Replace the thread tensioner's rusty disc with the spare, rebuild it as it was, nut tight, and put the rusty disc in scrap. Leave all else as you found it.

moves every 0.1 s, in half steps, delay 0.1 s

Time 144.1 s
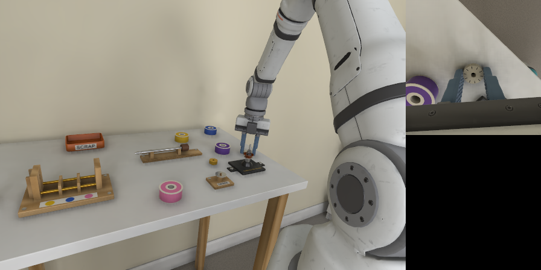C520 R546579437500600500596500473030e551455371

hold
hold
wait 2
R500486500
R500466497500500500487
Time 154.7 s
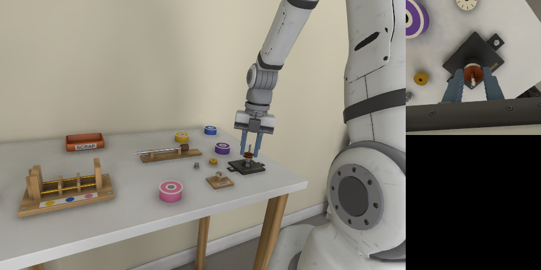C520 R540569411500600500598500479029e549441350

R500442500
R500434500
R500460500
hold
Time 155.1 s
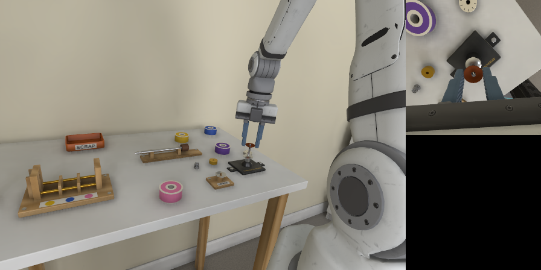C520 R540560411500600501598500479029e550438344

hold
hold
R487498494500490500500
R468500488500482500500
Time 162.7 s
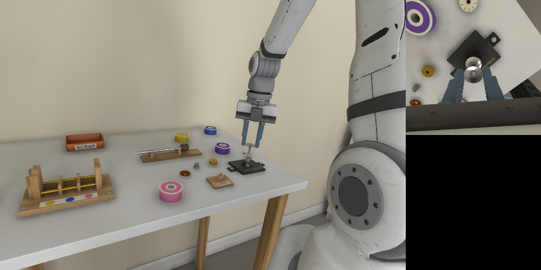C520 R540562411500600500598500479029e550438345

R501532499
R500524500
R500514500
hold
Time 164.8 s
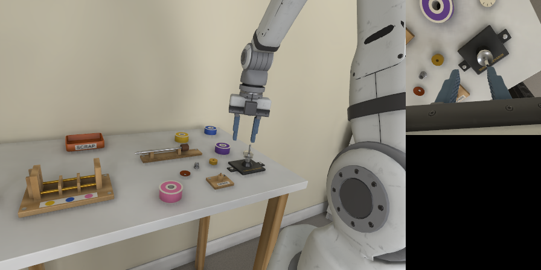C520 R532557410500600500600500493042e548437341

R394526478500484500500
R397544478500484500500
R404562482500484503500
R424560483500484503500
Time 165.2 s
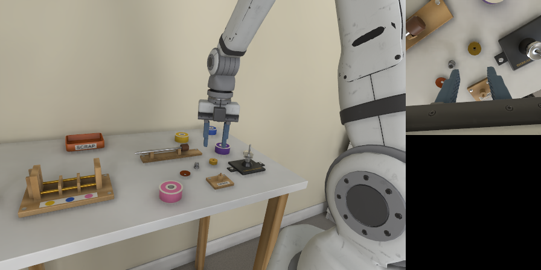C520 R510564405501600500600499505042e538439344

R453544490499484501500
R476524494500488500500
R491510498
hold
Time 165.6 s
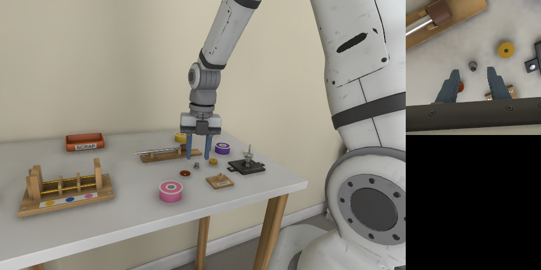C520 R501572403501600500599499515042e531444349

hold
hold
hold
R500514500500500500489
R500528500
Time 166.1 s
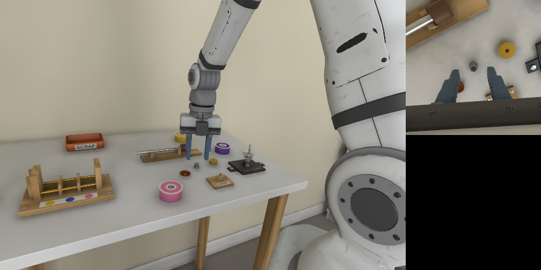C520 R501572403500600500599500515042e530444349

R500532500
R500524500
R501512499
hold
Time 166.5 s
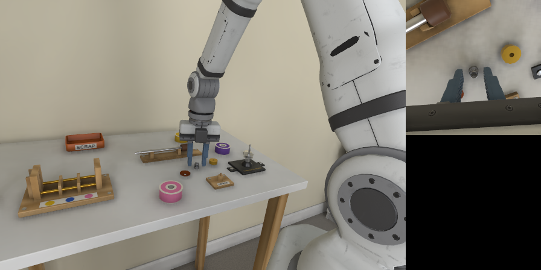C520 R501578403501600500599499515031e529446352

hold
R500500500500500500479
hold
hold
hold
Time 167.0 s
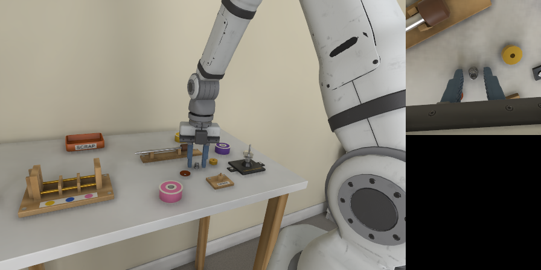C520 R501578403501600500599499515029e528446353

hold
hold
R500496500
R500484500500500500495
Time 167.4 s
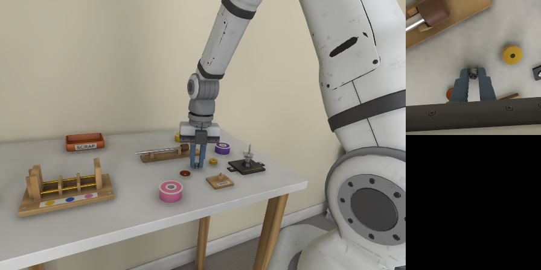C520 R501578403501600500599499515014e528446353

R503468500
R513442503500508500500
R532420507500516500500
R559418512500518500500
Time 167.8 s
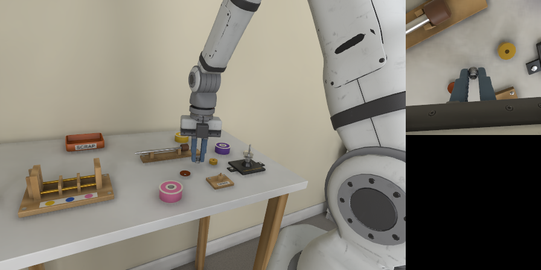C520 R502571403500600500599500513014e531443349

R585434516500518500500
R600462519500520500500
R606484522500520500500
R605498520499520499500
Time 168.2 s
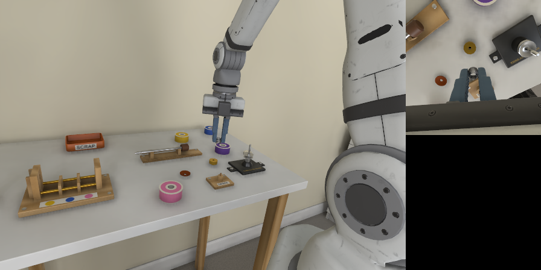C520 R518558406500600500600500498014e542437341

R595500520499520499500
R570500514501518499500
R545500510501516499500
R520502504500510497500
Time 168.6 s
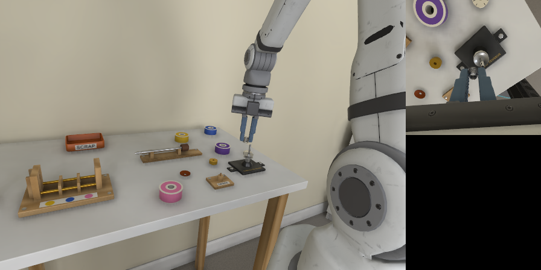C520 R537557410499600500599501484014e549437342

hold
R500500500500502500500
hold
hold
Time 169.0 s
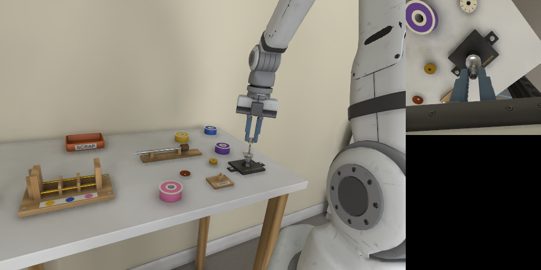C520 R540557411500600500598500479014e550437342

R499502499
R499506499
R500510500
R500512500
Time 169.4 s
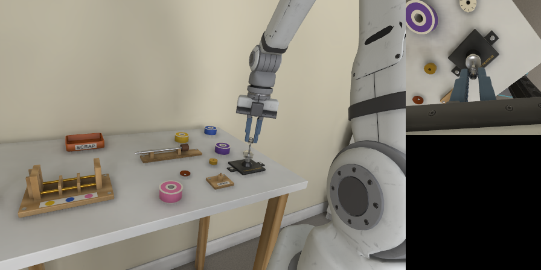C520 R540558411500600500598500479014e550437342

R500516500
R500522500
R500530500
R500534500
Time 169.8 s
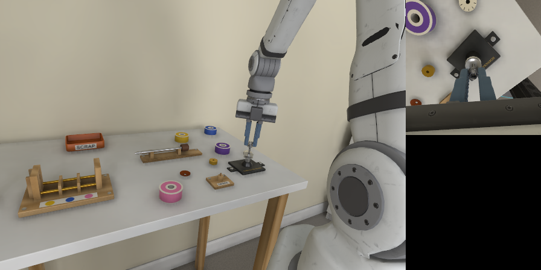C520 R540561411500600500598500479014e550438345

R500528500
R500518500
R501508499
hold
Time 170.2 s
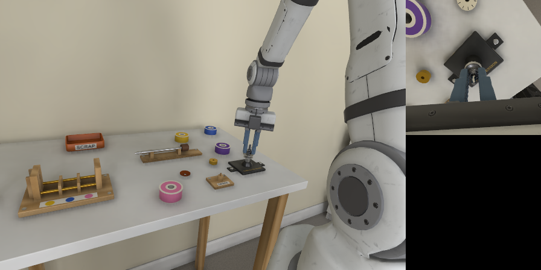C520 R540567411500600500598500479014e549440349

hold
hold
R499500501500500500513
hold
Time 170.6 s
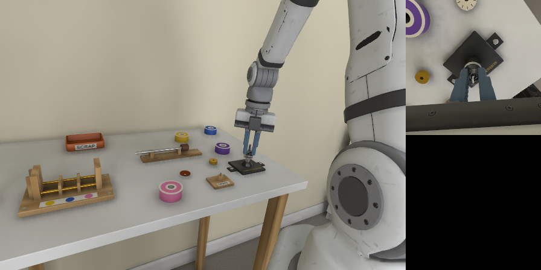C520 R540568411500600500598500479014e549440349

hold
hold
hold
hold
R500492500
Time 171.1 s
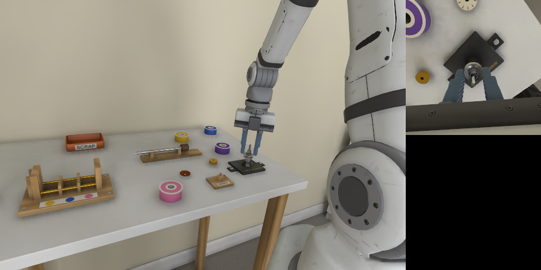C520 R540568411500600500598500479027e549440349

R500478500
R500462500500500500517
R501450501500502500500
R504456517
